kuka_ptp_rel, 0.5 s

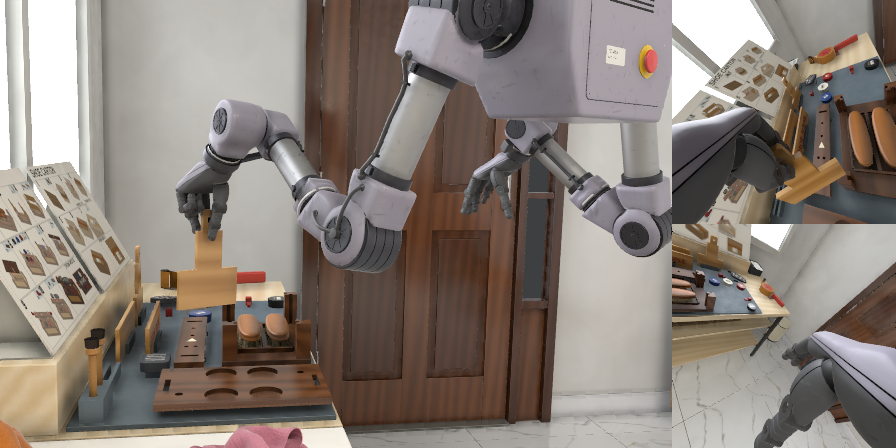R joints -8 15 142 11 -96 12, 380 -301 293, 0 0 -100, 100 0 0, 96, tips 15 -12 123, 26 105 124, 5 106 125, -16 106 122, -40 102 103. L joints 12 12 114 7 -90 9, 514 331 271, 0 0 -100, -100 -10 0, 2, tips 14 -37 124, 21 -53 126, 5 -54 125, -12 -42 56, -28 -40 51. Torso joints 584. Base. Camera -586 942 438, 76 -63 -12, -64 -77 2

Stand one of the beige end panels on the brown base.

R: PTP_REL {A1 -0.02, A2 -0.06, A3 0.02, A4 -0.04, A5 -0.01, A6 -0.04}
L: PTP_REL {A1 -1.71, A2 -9.33, A3 4.53, A4 9.02, A5 -5.52, A6 -26.42}
L: GRIP(0.0)
